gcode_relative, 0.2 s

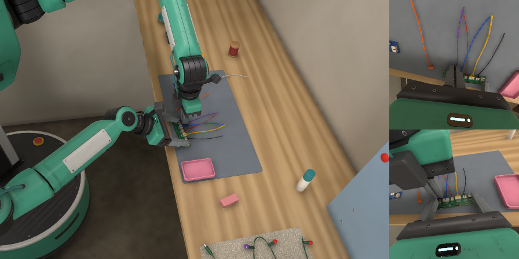R 613 292 16, 52 66 -54, 78 -62 0, 85. L 599 342 16, -1 -1 -100, 79 -61 0, 3. Camera 921 -279 870, -25 56 -79, 84 53 10

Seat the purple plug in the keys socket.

T1 G91 G1 X0.0 Y-0.1 Z0.0
T2 G91 G1 X-2.1 Y-1.7 Z-1.9 A0.1 B0.2 C0.1 S6.5
